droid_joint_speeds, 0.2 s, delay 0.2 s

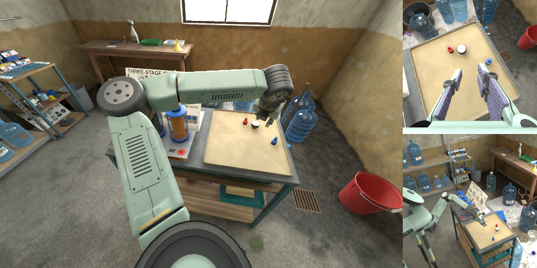R joints -27 109 78 117 96 72 -53, 667 -322 183, 44 -33 -83, -67 -74 -6, 34. Torso joints 584. Camera 237 -10 556, 70 -9 -70, -12 -99 0

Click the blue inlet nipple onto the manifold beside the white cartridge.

[0.41, -0.22, 0.47, 0.07, 0.93, -0.10, -0.83, 0.72, 0.000]
